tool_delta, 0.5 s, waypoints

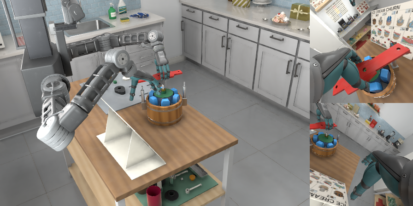R -82 641 1153, 0 100 0, 89 0 46, 96, tips 15 -12 123, 21 106 124, 4 106 125, -13 107 122. L -11 777 1617, -1 100 0, -32 -1 95, 68, tips 15 -6 124, 21 -86 125, 4 -91 125, -12 -92 121. Base. Camera 1035, -3 51 86, 100 6 0

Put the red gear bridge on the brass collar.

R500500500500500500500 L489454513500499525485t500469496i499516499m500510499r500505500 B500500500
